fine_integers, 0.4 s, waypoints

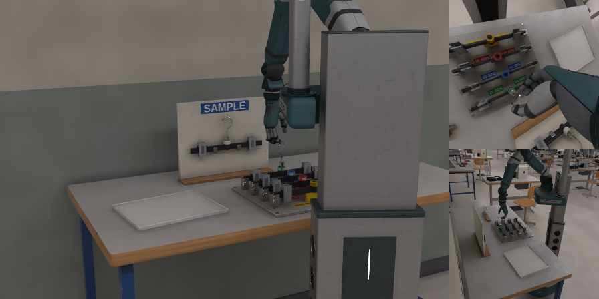R 452 165 192, 47 -38 -80, -62 50 -60, 35, tips 15 22 124, 21 72 125, 4 72 125. Base. Camera -1447 354 593, 97 1 -23, 0 -100 -1
45229,16460,19236,-11804,24721,-8273,3546,1522,2163,12448,2140,7208,12514,419,7211,12531,0,0,0

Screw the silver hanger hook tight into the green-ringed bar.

45129,15471,17468,-19777,16798,-5625,3615,1553,2186,12461,2140,7202,12516,416,7219,12534,0,0,-2
